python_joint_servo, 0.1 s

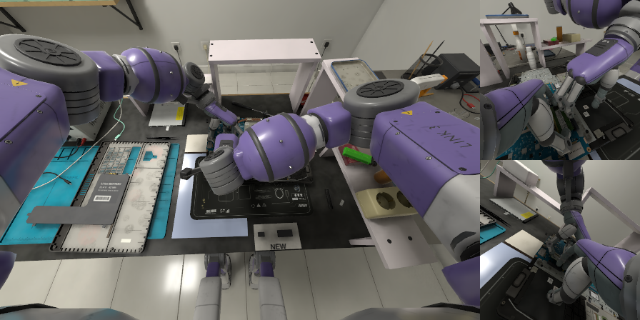R joints 100 13 -110 118 19 -97 115, 415 48 38, 14 1 -99, 99 -2 14, 53, tips 17 13 124, 23 81 125, 6 81 125, -10 40 66. L joints 111 19 -121 56 -26 69 106, 468 49 31, -49 2 -87, 9 100 -2, 35, tips 18 -13 113, 15 -81 113, 7 -44 66, -10 -41 59. Torso joints 381. Base. Head 0 63. Camera 162 0 500, 46 0 -89, 0 -100 0
right.servo_j([1.744, 0.226, -1.926, 2.052, 0.334, -1.686, 2.003])
right.gripper.move(0.053)
right.move_thumb(0.017, 0.013, 0.124)
right.move_index(0.023, 0.081, 0.125)
right.move_middle(0.006, 0.081, 0.125)
right.move_ring(-0.010, 0.040, 0.066)
left.servo_j([1.937, 0.327, -2.111, 0.980, -0.452, 1.210, 1.854])
left.gripper.move(0.035)
left.move_thumb(0.018, -0.013, 0.113)
left.move_index(0.015, -0.081, 0.113)
left.move_middle(0.007, -0.044, 0.066)
left.move_ring(-0.010, -0.041, 0.059)
torso.move(0.381)
base.move(0.000, 0.000, 0.000)
head.move(-0.001, 1.099)

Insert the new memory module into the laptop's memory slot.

right.servo_j([1.732, 0.227, -1.946, 2.011, 0.310, -1.651, 1.997])
right.gripper.move(0.079)
right.move_thumb(0.012, 0.004, 0.124)
right.move_index(0.026, 0.095, 0.124)
right.move_middle(0.007, 0.098, 0.126)
left.servo_j([1.917, 0.302, -2.102, 0.913, -0.445, 1.261, 1.825])
left.gripper.move(0.020)
left.move_thumb(0.016, -0.022, 0.111)
left.move_index(0.016, -0.071, 0.111)
head.move(-0.002, 1.097)
